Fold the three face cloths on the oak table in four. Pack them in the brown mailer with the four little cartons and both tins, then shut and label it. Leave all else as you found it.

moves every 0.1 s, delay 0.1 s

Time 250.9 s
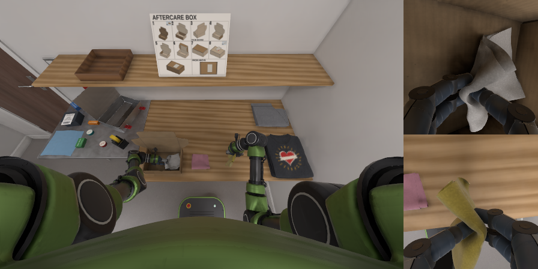C560 R550694328507599509600493500000t500498640i512509645m488509645e556655239 L434746332550586508586450496000t500505645i512494646m488494647e426648275 E500560

L493502500499500512500t500498497i500501498m500502497
L491500500500499514500t500504500i500498500m500498499
L491498499500499514500t500513500i500489500m500489499
L490496499501499514500t500509501i500493500m500494500
L490493499500499513500t500513500i500488500m500488500
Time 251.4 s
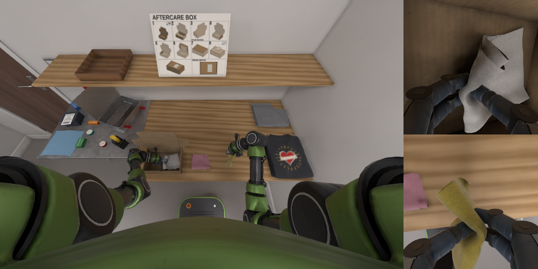C560 R550694328507599509600493500000t500498640i512509645m488509645e556655239 L431747332535593507593465497001t500510645i512491646m488491646e432651269 E500560

L491487499500499513500t500504500i500495500m500496500
L494477499500499512500t500507500i500493500m500492500
L498469499500499511500
L500474499501499507500
Lt500501500
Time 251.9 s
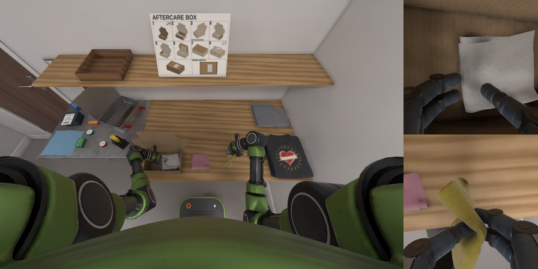C560 R550694328507599509600493500000t500498640i512509645m488509645e556655239 L427740332517598508599483498025t500522645i512480646m488480646e439654259 E500560

L501496499500500501500
L500499499
hold
L501498499t500501500i500499500
L506489496499503501500
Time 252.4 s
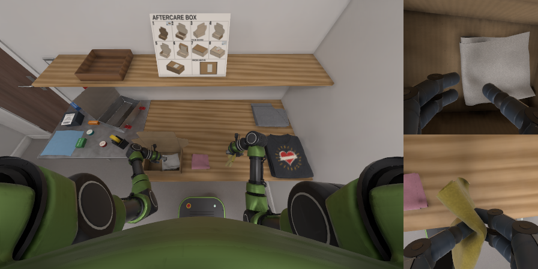C560 R550694328507599509600493500000t500498640i512509645m488509645e556655239 L427736332514599508599486498028t500523645i512478646m488478646e440654257 E500560

L513479492497507503500t500502500i500498500m500499500
L520468488496512505500t500501500
L525465486495515506500t500501500m500498500
L528472487496517505500
L529483489497518504500
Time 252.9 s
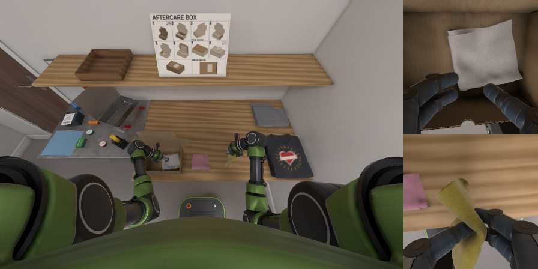C560 R550694328507599509600493500000t500498640i512509645m488509645e556655239 L434726328508600502598492485031t500525645i512476646m488476646e444655251 E500560

L530492491498519503500
L530496492500519503500i500499500
L530497492501519502500
L530498492501519502500
L530498493501519502500
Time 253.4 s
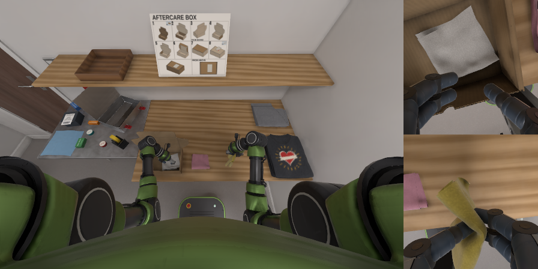C560 R550694328507599509600493500000t500498640i512509645m488509645e556655239 L447723324503600499590497458032t500525645i512476646m488476646e446655248 E500560

L530499494502519502500t500501500
L530499495502520502500
L530499495501520502500
L530499496501519502500
L530499496501519501500
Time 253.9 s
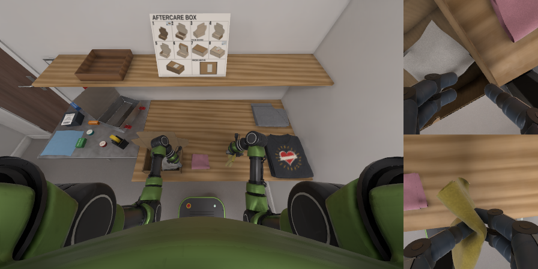C560 R550694328507599509600493500000t500498640i512509645m488509645e556655239 L460722323499600501574501433033t500526645i512475646m488476646e446655249 E500560

L531500497501519501500
L532502499501519501500
L534505500501519500500
L536508502500519499500
L537511503498520499500
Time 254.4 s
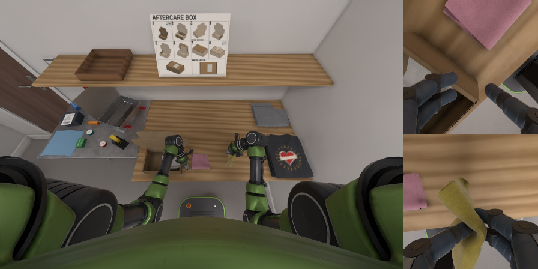C560 R550694328507599509600493500000t500498640i512509645m488509645e555655239 L472723322498600502554503416033t500526645i512475646m488476646e447655252 E500560

L538513503497520499500
L537517504498520499500
L536521504498519499500
L532525503499519499500
L527527503498519499500
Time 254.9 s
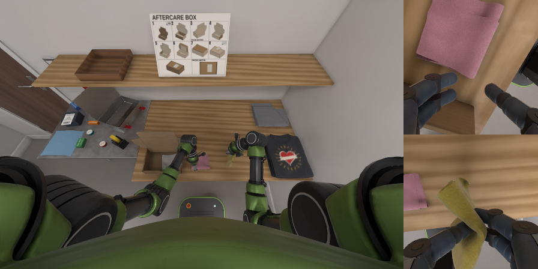C560 R550694328507599509600493500000t500498640i512509645m488509645e555655239 L488730324499600500527500404033t500526645i512475646m488476646e453653263 E500560

L520531502498517499500
L514534501498515499500
L508534500498511499500
L503530499498507499500
L500520499
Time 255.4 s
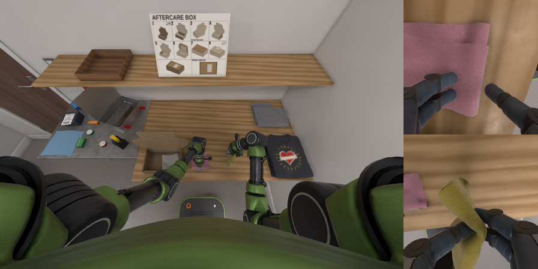C560 R550694328507599509600493500000t500498640i512509645m488509645e555655239 L497744325499600497502497400033t500526645i512475646m488476646e462648276 E500560

hold
hold
Lm500498501
Li500498501
hold
